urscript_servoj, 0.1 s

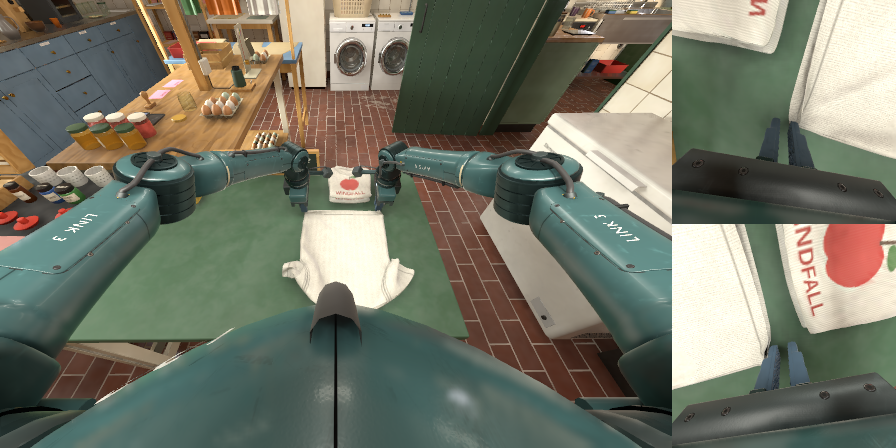R joints 79 13 -108 45 -88 60 -55, 630 -139 24, 16 3 -99, 99 -1 16, 13. L joints 79 8 -108 43 92 -61 -52, 625 104 24, 16 -1 -99, -99 -1 -16, 13. Torso joints 446. Base. Head 0 50. Camera 107 0 550, 64 0 -77, 0 -100 0
servoj([1.3813, 0.2265, -1.8763, 0.7934, -1.5355, 1.0415, -0.9556]) # right
rq_move(225) # right
servoj([1.3801, 0.1387, -1.8865, 0.7519, 1.6000, -1.0674, -0.9002]) # left
rq_move(226) # left
set_torso([0.446])
set_base([0.000, 0.000, 0.0000])
set_head([-0.0009, 0.8720])

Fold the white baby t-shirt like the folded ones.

servoj([1.4314, 0.2615, -1.8746, 0.8744, -1.5381, 1.0739, -0.8898]) # right
rq_move(216) # right
servoj([1.4223, 0.1756, -1.8765, 0.8270, 1.5943, -1.0974, -0.8464]) # left
rq_move(216) # left
